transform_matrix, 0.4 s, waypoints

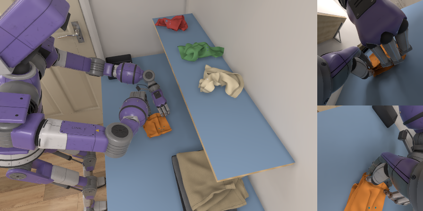R 477 71 789, 19 -26 -95, 5 97 -25, 0, tips 15 39 124, 21 52 122, 4 56 126, -13 60 122. L 576 69 788, 24 -30 -93, -8 94 -32, 0, tips 16 -41 123, 21 -56 124, 4 -56 126, -13 -60 122. Base. Camera 416 -625 1700, 13 64 -76, 97 -23 -3
right matrix: -0.981 0.053 0.188 0.477 0.003 0.966 -0.259 0.071 -0.195 -0.253 -0.948 0.789; gripper: 0.000; thumb: 0.015 0.039 0.124; index: 0.021 0.052 0.122; middle: 0.004 0.056 0.126; ring: -0.013 0.060 0.122
left matrix: -0.968 -0.077 0.237 0.576 -0.147 0.944 -0.296 0.069 -0.201 -0.322 -0.925 0.788; gripper: 0.000; thumb: 0.016 -0.041 0.123; index: 0.021 -0.056 0.124; middle: 0.004 -0.056 0.126; ring: -0.013 -0.060 0.122
base: 0.000 0.000 0.000

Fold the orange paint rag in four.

right matrix: -0.979 0.055 0.196 0.477 -0.001 0.961 -0.278 0.072 -0.204 -0.273 -0.940 0.783; thumb: 0.018 0.051 0.121; index: 0.020 0.042 0.117; middle: 0.004 0.054 0.125
left matrix: -0.968 -0.076 0.240 0.575 -0.151 0.938 -0.312 0.070 -0.201 -0.338 -0.919 0.782; thumb: 0.018 -0.051 0.119; index: 0.021 -0.044 0.119; middle: 0.004 -0.054 0.125
